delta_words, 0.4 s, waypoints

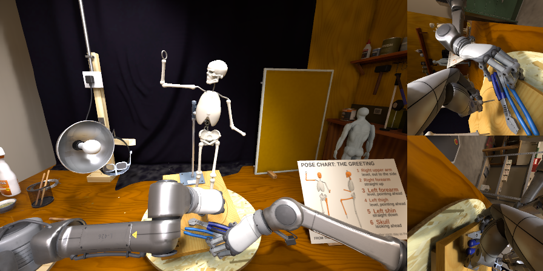R 67 472 443, -42 57 71, -74 23 -63, 76, tips 11 4 134, 24 107 134, 5 86 125, -11 100 132. L 18 380 471, -3 66 75, -100 2 -7, 0, tips 16 -39 136, 26 -57 136, 7 -52 135, -11 -48 129. Base. Head 0 15. Camera 542, 0 26 97, 100 0 0

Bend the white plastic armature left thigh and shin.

R down 9 away 17 tipaway 1 cw 4 tipright 1 open 1t500499500i494460498m507540506r500500500 L right 5 down 1 near 3 tipaway 5 cw 1 tipleft 1t507452474i494525486m498508493r499503499 B500500500
